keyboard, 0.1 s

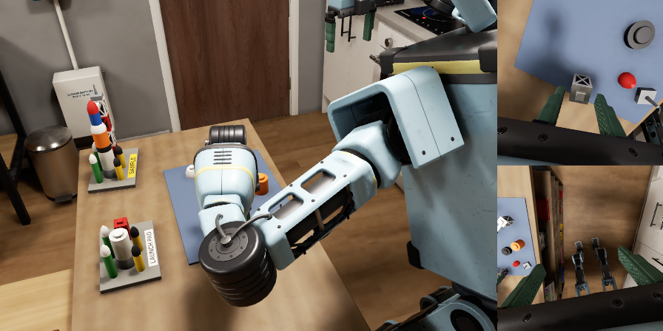R 229 425 1106, 0 100 0, 85 0 52, 110. L -71 696 759, 0 100 -1, 84 1 54, 46. Base. Camera 768, -3 58 81, 100 6 0

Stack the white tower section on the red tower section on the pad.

L> f10
